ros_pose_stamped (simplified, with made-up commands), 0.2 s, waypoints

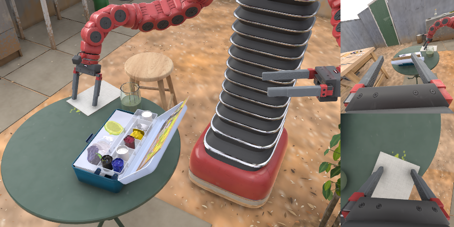R 607 -473 17, 45 3 -89, 8 -100 0, 80. L 664 164 346, 38 -91 -13, -91 -35 -23, 80. Camera 1256 246 741, -66 -37 -65, -49 87 0
right_pose: {position: {x: 0.6067, y: -0.4735, z: 0.0174}, orientation: {x: -0.972, y: -0.037, z: -0.231, w: 0.008}}
right_gripper: {position: 0.0799}
left_pose: {position: {x: 0.6643, y: 0.1642, z: 0.3456}, orientation: {x: 0.574, y: -0.487, z: 0.587, w: 0.298}}
left_gripper: {position: 0.0800}

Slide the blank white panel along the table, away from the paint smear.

right_pose: {position: {x: 0.6025, y: -0.4714, z: 0.0124}, orientation: {x: -0.973, y: -0.043, z: -0.225, w: 0.008}}
right_gripper: {position: 0.0800}
left_pose: {position: {x: 0.6646, y: 0.1636, z: 0.3455}, orientation: {x: 0.574, y: -0.488, z: 0.587, w: 0.297}}
